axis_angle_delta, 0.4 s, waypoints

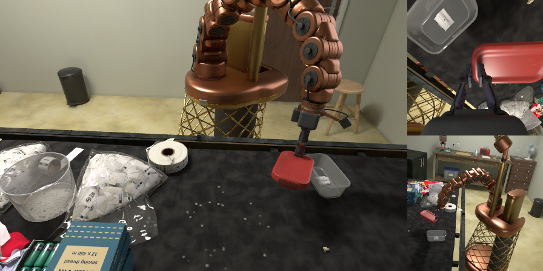R 229 601 139, 17 7 -98, 92 34 19, 11. Camera 851 847 608, -55 -61 -57, -75 67 1

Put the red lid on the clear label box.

position: -9.5 -0.4 -1.2; rotation: 0.02 -0.08 1.00 25.9; gripper: 0.7
